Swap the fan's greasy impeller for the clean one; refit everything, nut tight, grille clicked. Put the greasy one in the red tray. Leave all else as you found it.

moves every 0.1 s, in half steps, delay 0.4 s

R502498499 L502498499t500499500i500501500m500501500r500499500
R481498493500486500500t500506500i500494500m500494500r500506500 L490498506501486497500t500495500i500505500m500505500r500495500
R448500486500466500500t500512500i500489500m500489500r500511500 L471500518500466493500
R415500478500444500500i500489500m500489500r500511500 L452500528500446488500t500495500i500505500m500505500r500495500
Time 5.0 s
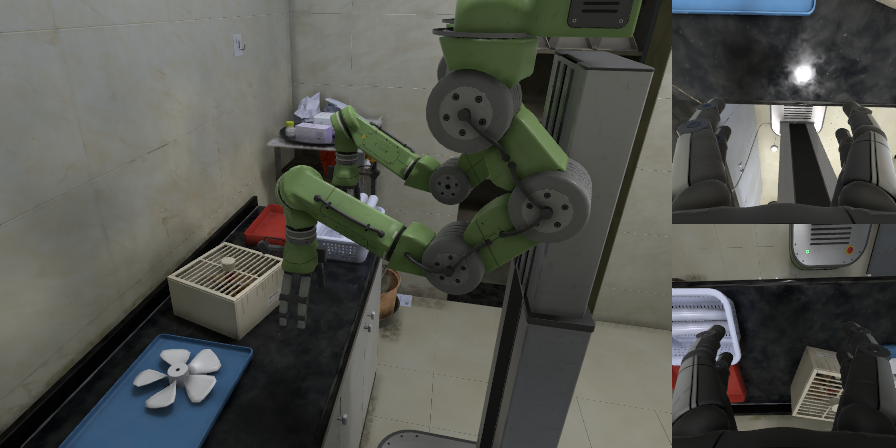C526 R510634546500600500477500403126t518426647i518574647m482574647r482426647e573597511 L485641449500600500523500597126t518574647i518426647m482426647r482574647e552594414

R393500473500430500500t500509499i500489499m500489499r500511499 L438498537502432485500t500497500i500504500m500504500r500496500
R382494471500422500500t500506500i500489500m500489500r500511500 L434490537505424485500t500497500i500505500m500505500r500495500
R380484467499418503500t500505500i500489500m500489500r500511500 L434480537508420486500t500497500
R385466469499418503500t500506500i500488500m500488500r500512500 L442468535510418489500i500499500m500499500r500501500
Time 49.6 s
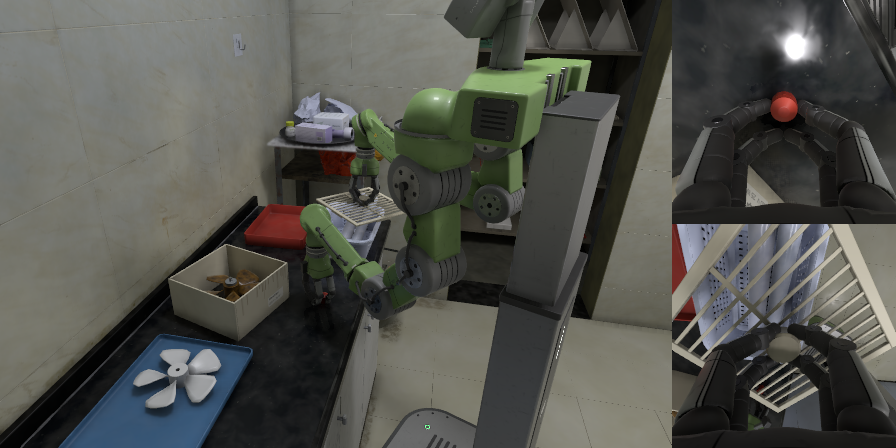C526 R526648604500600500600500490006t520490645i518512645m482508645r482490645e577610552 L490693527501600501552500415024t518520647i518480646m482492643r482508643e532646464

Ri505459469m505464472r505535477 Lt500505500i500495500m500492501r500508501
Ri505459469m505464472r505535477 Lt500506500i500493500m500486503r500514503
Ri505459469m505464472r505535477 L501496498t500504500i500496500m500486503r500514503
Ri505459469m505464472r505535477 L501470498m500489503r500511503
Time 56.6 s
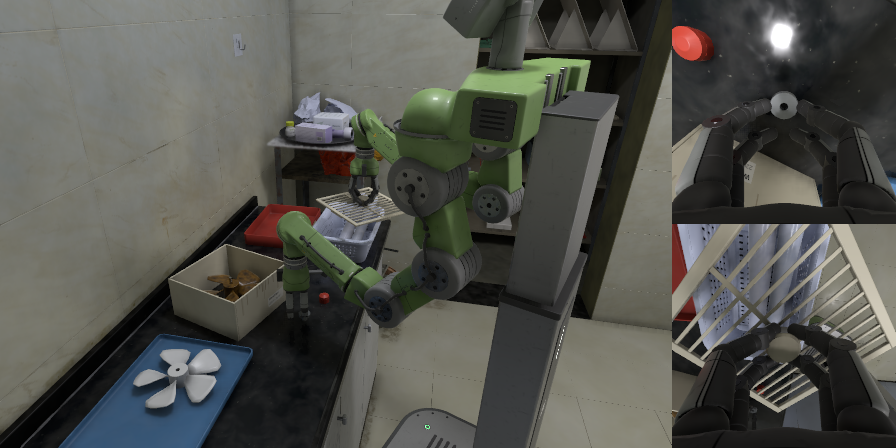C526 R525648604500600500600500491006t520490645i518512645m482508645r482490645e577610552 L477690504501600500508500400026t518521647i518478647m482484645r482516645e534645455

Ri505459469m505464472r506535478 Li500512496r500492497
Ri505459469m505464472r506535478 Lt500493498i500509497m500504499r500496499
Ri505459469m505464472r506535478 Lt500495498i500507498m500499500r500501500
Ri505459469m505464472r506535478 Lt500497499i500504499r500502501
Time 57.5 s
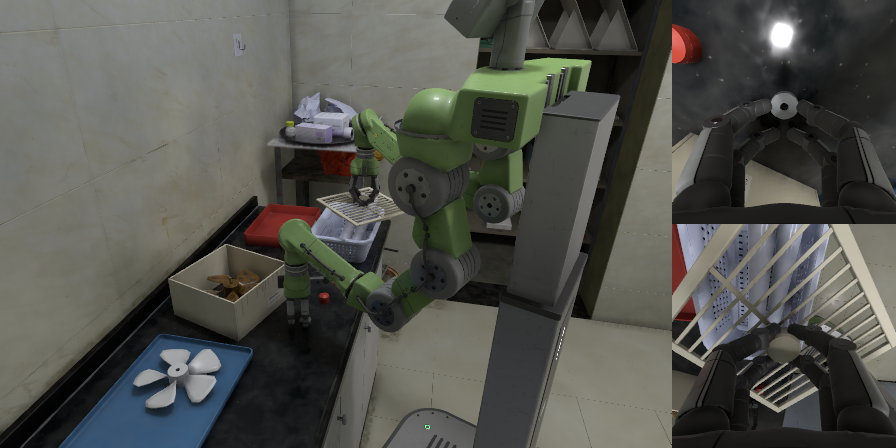C526 R526648604500600500600500490006t520490645i518512645m482508645r482490645e577610552 L477693504500600500508500400026t518521647i518479646m482487644r482513644e534646455

Ri505459469m505464472r506535478 Lt500508500i500491500m500489501r500511501
Ri505459469m505464472r506535478 Lt500509500i500490500m500488502r500512502
Ri505459469m505464472r506535478 L500484500t500508499i500490500m500489502r500511502
Ri505459469m505464472r506535478 L500450500t500502499i500493500m500493501
Ri505459469m505464472r506535478 L501420498t500498500i500499500m500496501r500503501
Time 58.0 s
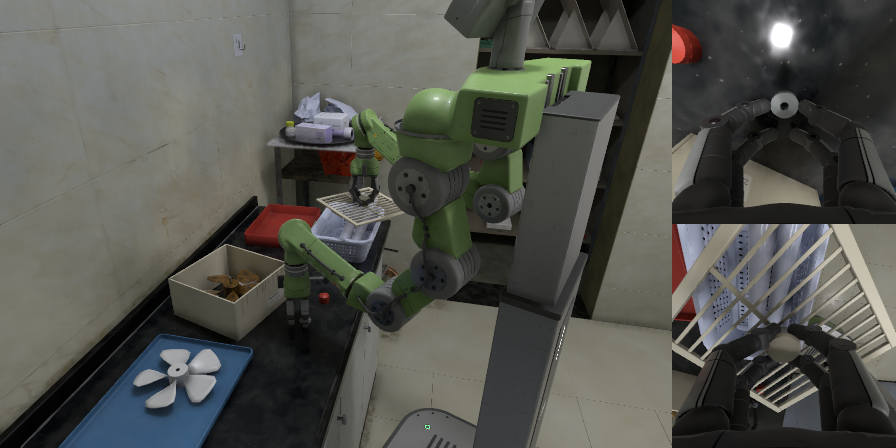C526 R526648604500600500600500490006t520490645i518512645m482508645r482490645e577610552 L477693504500600500508500400033t518525647i518476646m482483644r482517644e534646455

Ri505459469m505464472r506535478 L501404498i500503500
Ri505459469m505464472r506535478 L500400500i500504500r500501500
Ri505459469m505464472r506535478 L496398502r500501500
Ri505459469m505464472r506535478 L477408508
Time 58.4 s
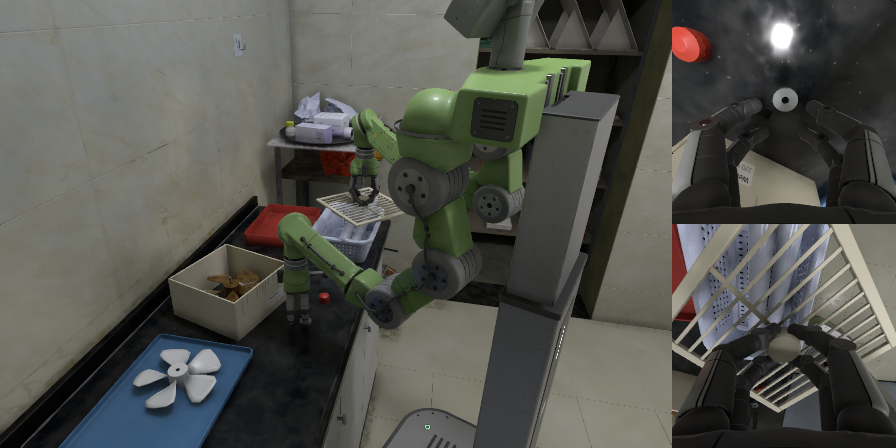C526 R525648604500600500600500490006t520490645i518512645m482508645r482490645e577610552 L477684504500600500508500400048t518531646i518467646m482472646r482528646e533643456

Ri505459469m505464472r506535478 L442434522500502500500
Ri505459469m505464472r506535478 L408460535
Ri505459469m505464472r506535478 L388482545
Ri505459469m505464472r506535478 L379494548
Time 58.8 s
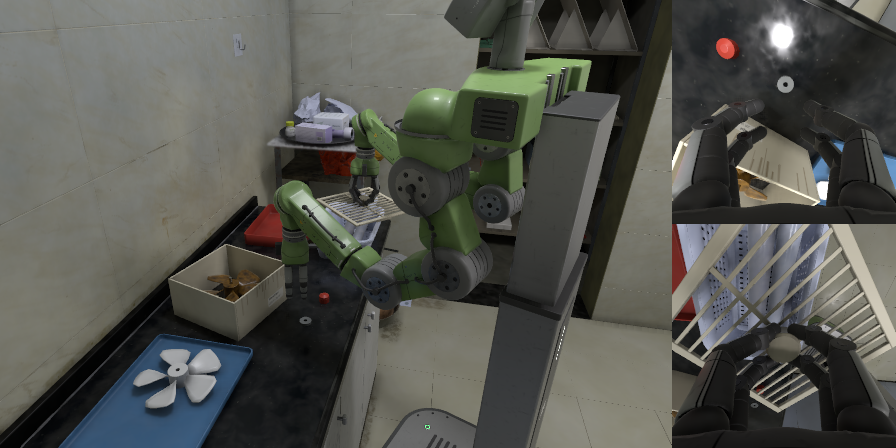C526 R526648604500600500600500490006t520490645i518512645m482508645r482490645e577610552 L475664505500600500508500400043t518529647i518470646m482471647r482529647e530630458

Ri505459469m505464472r506535478 L378498550
Ri505459469m505464472r506535478 L382500548
Ri505459469m505464472r506535478 L387508544
Ri505459469m505464472r506535478 L408522535
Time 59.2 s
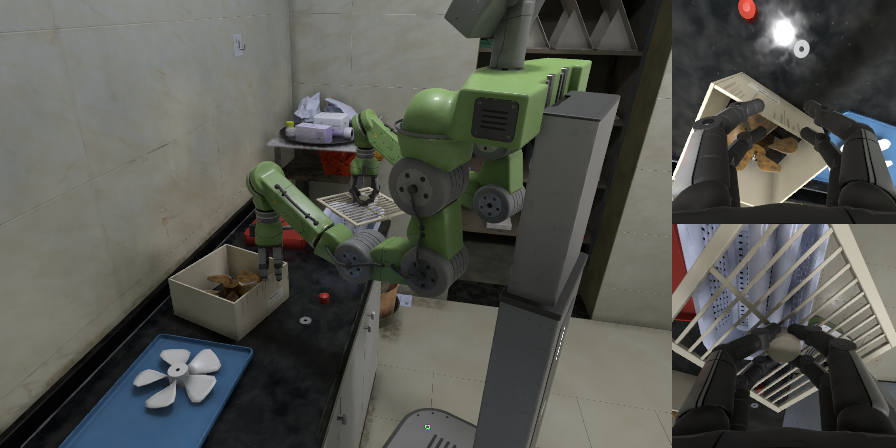C526 R525648604500600500600500490006t520490645i518512645m482508645r482490645e577610552 L454659514501600499507499400043t518529647i518470646m482471647r482529647e511623471

Ri505459469m505464472r506535478 L449542520
Ri505459469m505464472r506535478 L484546506
Ri505459469m505464472r506535478 L501528498502502504500
Ri505459469m505464472r506535478
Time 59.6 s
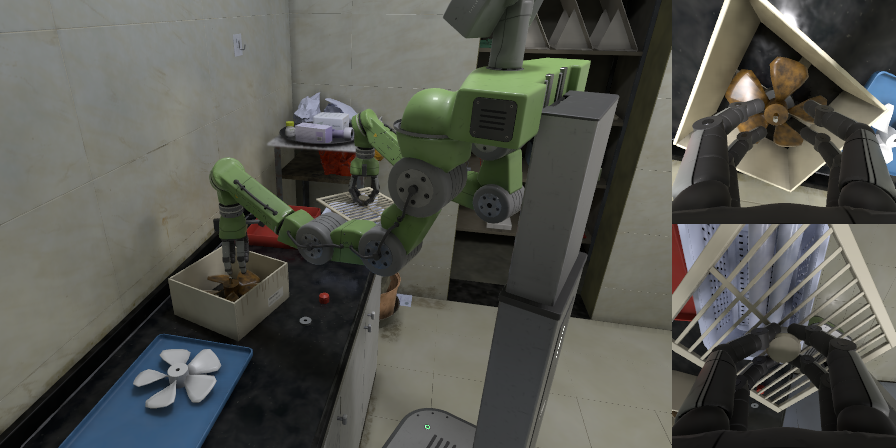C526 R525648604500600500600500491006t520490645i518512645m482508645r482490645e577610552 L431662523502600499507499400043t518529647i518470646m482471647r482529647e492618481

Ri505459469m505464472r506535478 L503500500
Ri505459469m505464472r506535478
Ri505459469m505464472r506535478 L500508500
Ri505459469m505464472r506535478 L501526498502504501500
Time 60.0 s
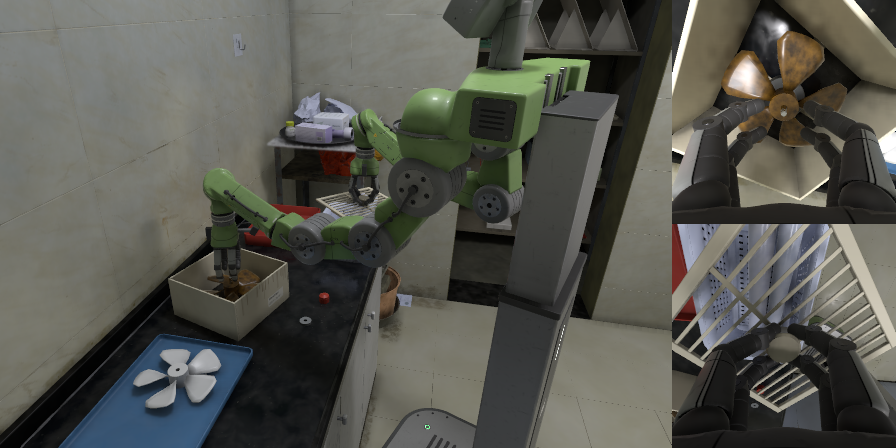C526 R526648604500600500600500491006t520490645i518512645m482508645r482490645e577610552 L429668524500600500506500400043t518529647i518470646m482471647r482529647e492621481

Ri505459469m505464472r506535478 L502540497502506501500
Ri505459469m505464472r506535478 L502542497
Ri505459469m505464472r506535478 L501530498500502500500
Ri505459469m505464472r506535478 L501514498
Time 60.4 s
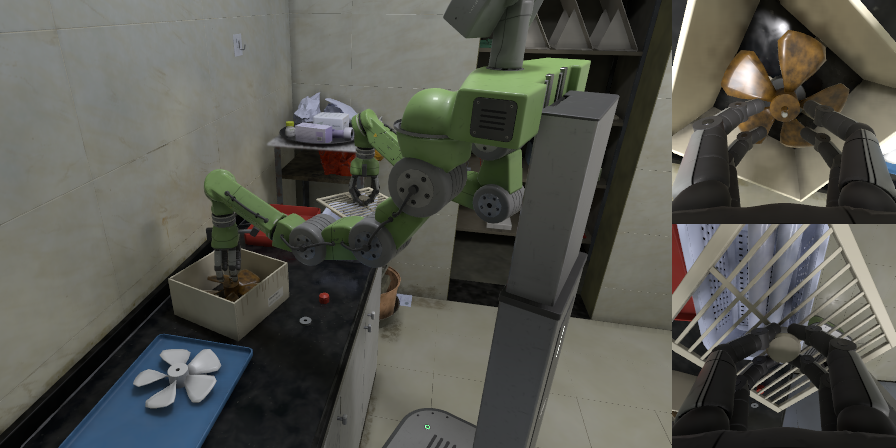C526 R525648604500600500600500490006t520490645i518512645m482508645r482490645e577610552 L429670524500600500506500400043t518529647i518470646m482471647r482529647e492622481

Ri505459469m505464472r506535478
Ri505459469m505464472r506535478
Ri505459469m505464472r506535478
Ri505459469m505464472r506535478 Lt500495500i500505500m500505500r500495500
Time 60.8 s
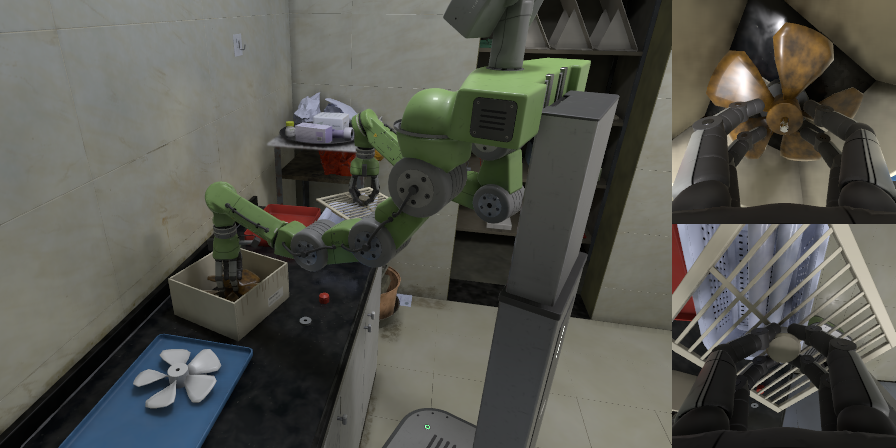C526 R526648604500600500600500490006t520490645i518512645m482508645r482490645e577610552 L429677524500600500503500400043t518529647i518470646m482471647r482529647e492624481

Ri505459469m505464472r506535478 L502502497500498500500t500489500i500510500m500511500r500489500
Ri505459469m505464472r506535478 L504504498t500488500i500511500m500512500r500488500
Ri505459469m505464472r506535478 L503504500500500500500t500488500i500511500m500512500r500488500
Ri505459469m505464472r506535478 L501502498500502500500t500498500i500510500m500506500r500500499
Ri505459469m505464472r506535478 L502502497500500500500t500500499i500499500m500507499r500500499
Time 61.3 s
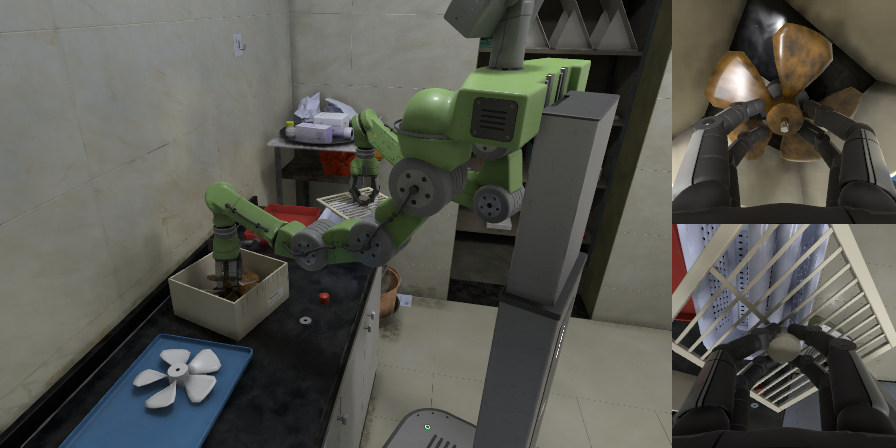C526 R526648604500600500600500491006t520490645i518512645m482508645r482490645e577610552 L429677524500600500504500400036t518526647i518474646m482475647r482525647e492624481

Ri505459469m505464472r506535478 Lt500490496i500510496m500513495r500485495
Ri505459469m505464472r506535478 Lt500480492i500521490m500523489r500472489
Ri505459469m505464472r506535478 L502502497498502499500t500474489i500531484m500533483r500462482
Ri505459469m505464472r506535478 Lm500533483
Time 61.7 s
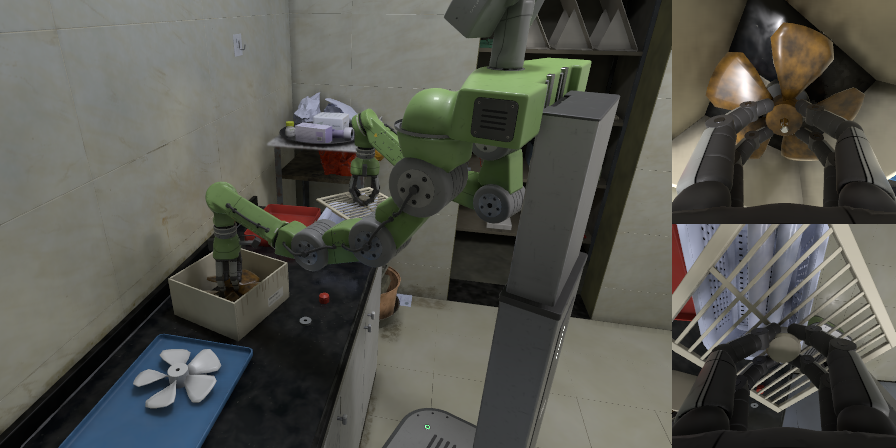C526 R526648604500600500600500490006t520490645i518512645m482508645r482490645e577610552 L429677524499600500504500400023t518521647i518481647m482480648r482523647e493624481

Ri505459469m505464472r506535478 L501500498500500500500
Ri505459469m505464472r506535478 L501496498i500528486
Ri505459469m505464472r506535478 L501482498
Ri505459469m505464472r506535478 L501460498
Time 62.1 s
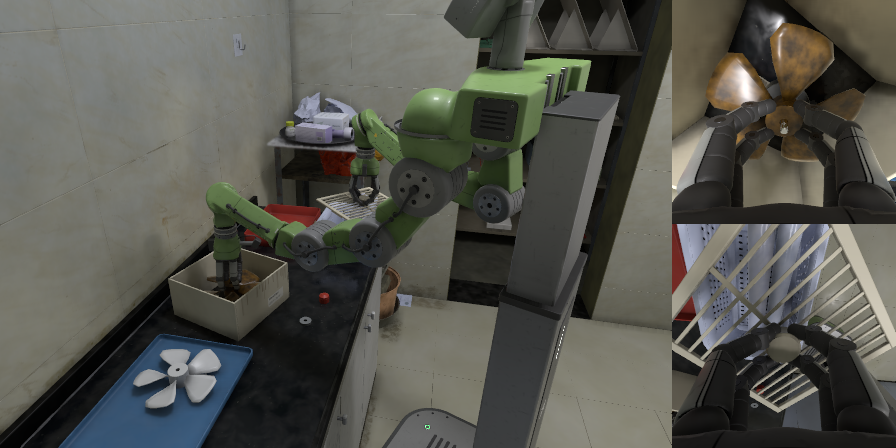C526 R526648604500600500600500490006t520490645i518512645m482508645r482490645e577610552 L429677524499600500503500400017t518517646i518484646m482481646r482520647e493624481

Ri505459469m505464472r506535478 L501440498
Ri505459469m505464472r506535478 L501424498
Ri505459469m505464472r506535478 L499418494
Ri505459469m505464472r506535478 L497418488t500480491i500525488m500530486r500468485
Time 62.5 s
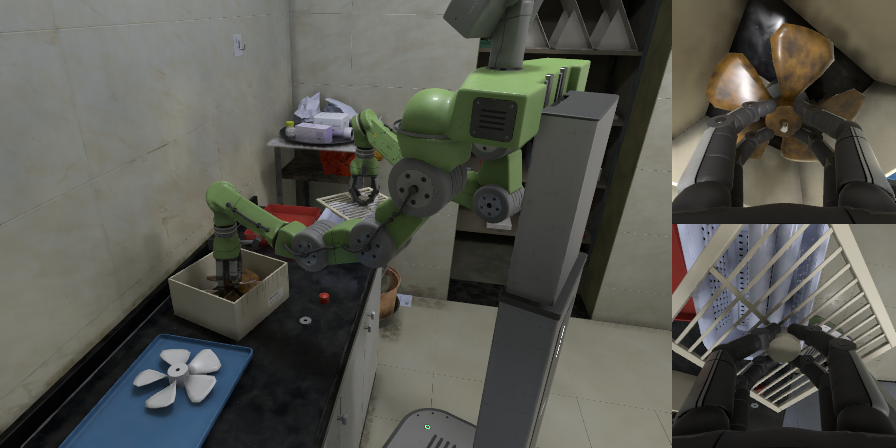C526 R525648604500600500600500491006t520490645i518512645m482508645r482490645e577610552 L429672524500600500504500400016t519517646i518484646m482481646r482520647e493624481

Ri505459469m505464472r506535478 L487430471t500478490i500528486m500533484r500466483
Ri505459469m505464472r506535478 L473446441
Ri505459469m505464472r506535478 L460468412498498499500
Ri505459469m505464472r506535478 L451484391
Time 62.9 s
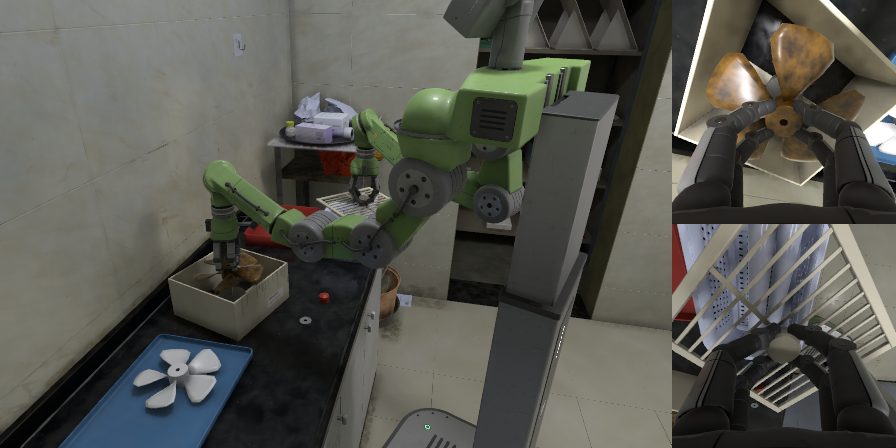C526 R526648604500600500600500490006t520490645i518512645m482508645r482490645e577610552 L428658523499600500504500400016t519517646i518484646m482481646r482520647e491617481

Ri505459469m505464472r506535478 L447496383
Ri505459469m505464472r506535478 L446498380500498500500
Ri505459469m505464472r506535478 L451498393
Ri505459469m505464472r506535478 L462498413500498500500
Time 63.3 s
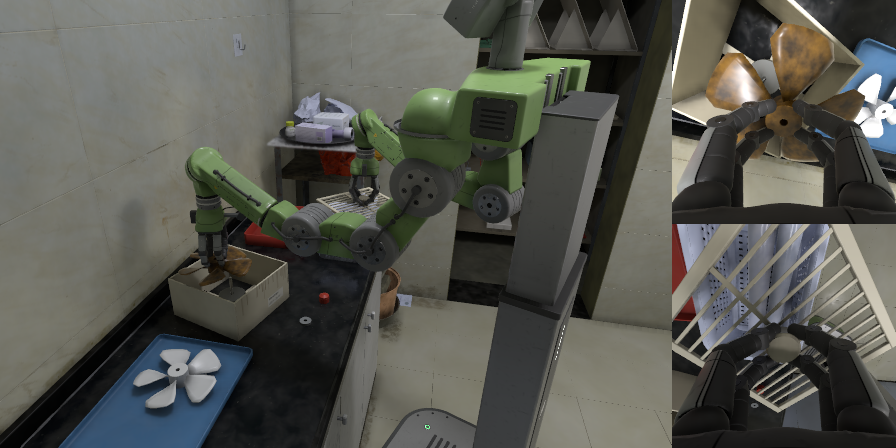C526 R526648604500600500600500490006t520490645i518512645m482508645r482490645e577610552 L421651507500600500504500400016t519516646i518484646m482481646r482520647e487612474

Ri505459469m505464472r506535478 L475498442
Ri505459469m505464472r506535478 L490498473
Ri505459469m505464472r506535478 L500496493
Ri505459469m505464472r506535478
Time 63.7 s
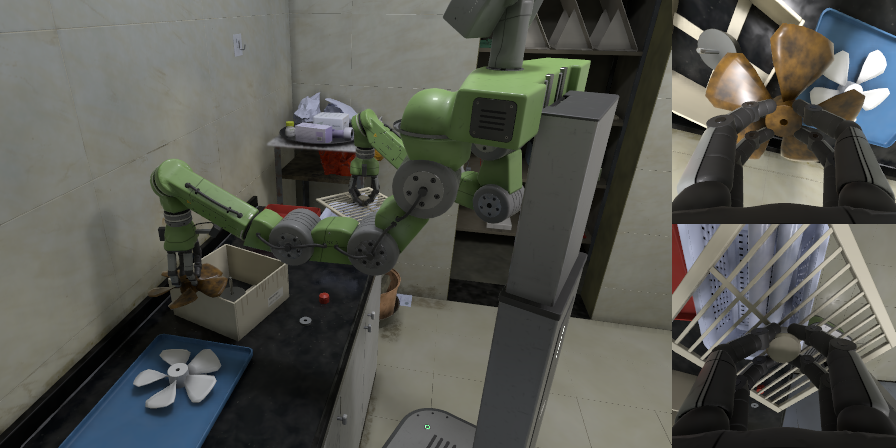C526 R525648604500600500600500490006t520490645i518512645m482508645r482490645e577610552 L410651485500600500506500400016t519516646i518484646m482481646r482520647e481611464

Ri505459469m505464472r506535478
Ri505459469m505464472r506535478 Le499482502
Ri505459469m505464472r506535478 Lr501465482e500486503
Ri505459469m505464472r506535478
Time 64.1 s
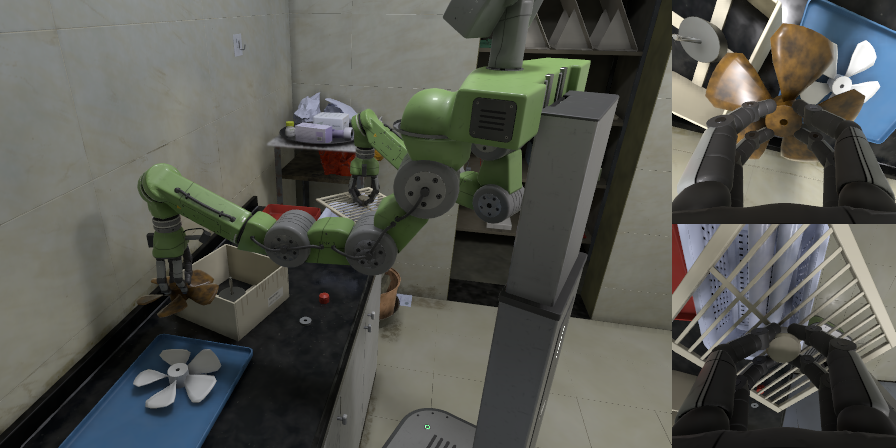C526 R525648604500600500600500490006t520490645i518512645m482508645r482490645e577610552 L409651481500600500506500400016t519516646i518484646m482481646r482520647e480610463

Ri505459469m505464472r506535478
Ri505459469m505464472r506535478 B503496495
Ri505459469m505464472r506535478 B509488486
Ri505459469m505464472r506535478 B517478474
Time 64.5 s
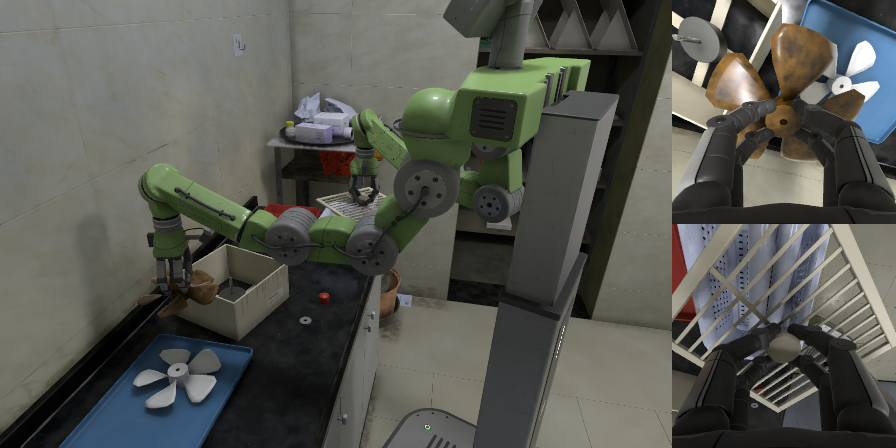C526 R525648604500600500600500490006t520490645i518512645m482508645r482490645e577610552 L409651481500600500506500400016t519516646i518484646m482481646r482520647e481609463

Ri505459469m505464472r506535478 B523468463
Ri505459469m505464472r506535478 B529459453
Ri505459469m505464472r506535478 B533453446
Ri505459469m505464472r506535478 B536448441
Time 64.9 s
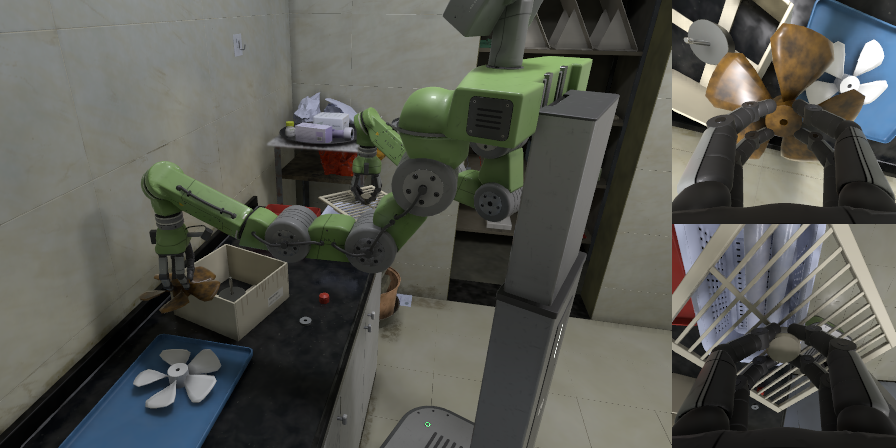C526 R530647610500600501599500487006t520490645i518512645m482508645r482490645e579610558 L409651492500600501502501400016t519516646i518484646m482481646r482520647e480609472

Ri505459468m505464471r506535478 B537444437
Ri505459468m505464471r506535478 B538443435
Ri505459469m505464472r506535478 B538444435
Ri505459469m505464472r506535478 L504496499 B537447438
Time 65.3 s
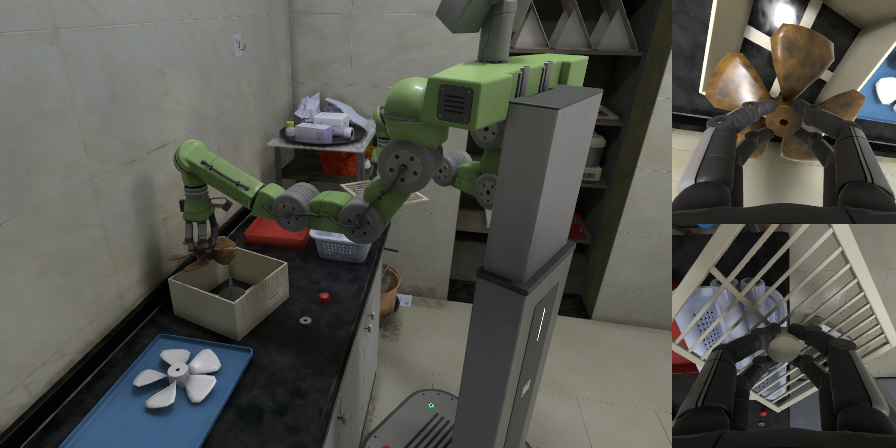C526 R552648642500600500596500472006t520490645i518512645m482508645r482490645e593610581 L414651544500600500487500401016t519516646i518484646m482481646r482520647e482609512

Ri505459469m505464472r506535478 B534450443
Ri505459468m505464471r506535478 B531456449
Ri505459468m505464471r506535478 B525464459
Ri505459469m505464472r506535478 B520473468
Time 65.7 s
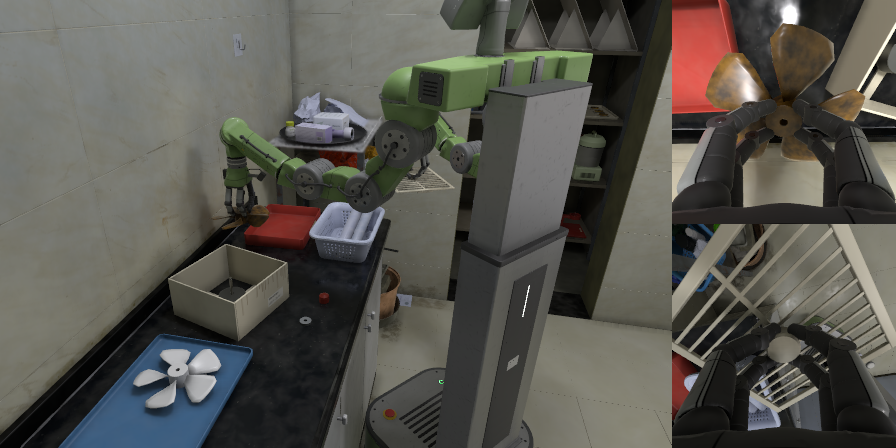C526 R585648674500600500589500455006t520490645i518512645m482508645r482490645e614610606 L431651603500600500469500405016t519516646i518484646m482481646r482520647e492609558

Ri505459469m505464472r506535478 B513482479
Ri505459469m505464472r506535478
Ri505459468m505464471r506535478
Ri505459468m505464471r506535478
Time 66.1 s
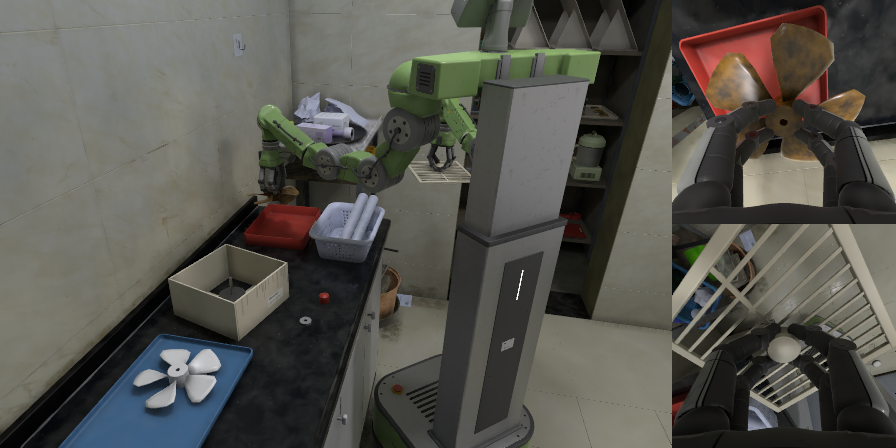C526 R611648693500600499583500444006t520490645i518512645m482508645r482490645e631610621 L450651641500600499457499410016t519516646i518484646m482481646r482520647e504609589

Ri505459468m505464471r506535478
Ri505459468m505464471r506535478
Ri505459468m505464471r506535478 Lt499478490i501528487m501533484r501465482
Ri505459468m505464471r506535478 Li501528487m501533484r501465482
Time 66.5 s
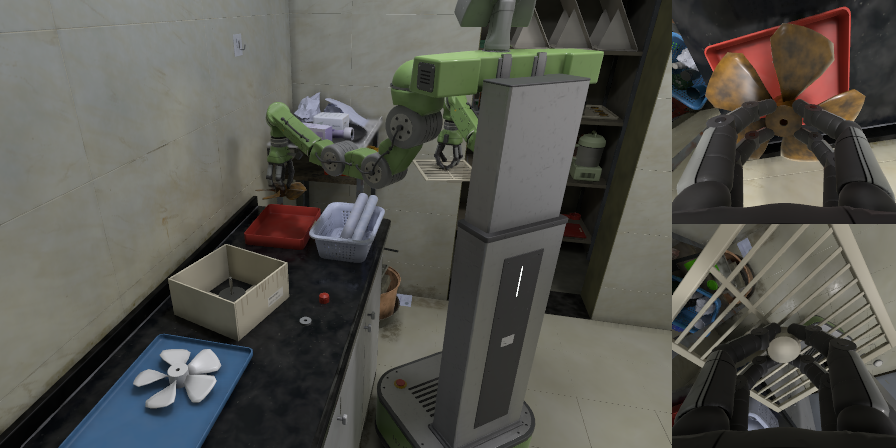C526 R613648693500600500582500443006t520490645i518512645m482508645r482490645e633610623 L452651644500600500456500410016t519516646i518484646m482481646r482520647e505609592

Ri505459468m505464471r506535478 Li501528486m501533483r501465481
Ri505459468m505464471r506535478 Li501528486m501533484r501465482
Ri505459468m505464471r506535478 Li501528486m501533484r501465482
Ri505459468m505464471r506535478 Li501528486m501533484r501465482
